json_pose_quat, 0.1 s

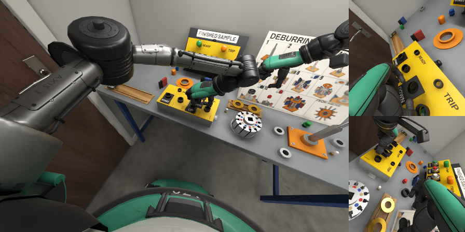R 541 -274 142, 0 1 -100, 36 93 1, 32, tips 16 15 109, 16 79 109, 6 44 74, -10 41 65, -22 39 59. L 460 -35 84, 0 1 -100, -29 -96 -1, 25, tips 17 -20 107, 16 -74 108, 6 -45 63, -10 -42 56, -22 -42 51. Base. Head 9 49. Camera 121 11 464, 56 10 -82, 15 -99 -2
{"right": {"position": [0.541, -0.274, 0.142], "rotation": [0.000, 0.180, 0.984, 0.003], "gripper": 0.032, "thumb": [0.016, 0.015, 0.109], "index": [0.016, 0.079, 0.109], "middle": [0.006, 0.044, 0.074], "ring": [-0.010, 0.041, 0.065], "little": [-0.022, 0.039, 0.059]}, "left": {"position": [0.460, -0.035, 0.084], "rotation": [0.005, -0.989, 0.149, 0.001], "gripper": 0.025, "thumb": [0.017, -0.020, 0.107], "index": [0.016, -0.074, 0.108], "middle": [0.006, -0.045, 0.063], "ring": [-0.010, -0.042, 0.056], "little": [-0.022, -0.042, 0.051]}, "base": [0.000, 0.000, 0.000], "head": [0.149, 0.859]}

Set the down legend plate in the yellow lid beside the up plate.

{"right": {"position": [0.541, -0.274, 0.143], "thumb": [0.015, 0.015, 0.108], "ring": [-0.010, 0.041, 0.066], "little": [-0.022, 0.039, 0.060]}, "left": {"position": [0.441, -0.070, 0.081], "rotation": [0.003, -0.989, 0.149, 0.001], "gripper": 0.009, "thumb": [0.017, -0.025, 0.105], "index": [0.017, -0.069, 0.106], "little": [-0.022, -0.042, 0.052]}, "head": [0.148, 0.857]}
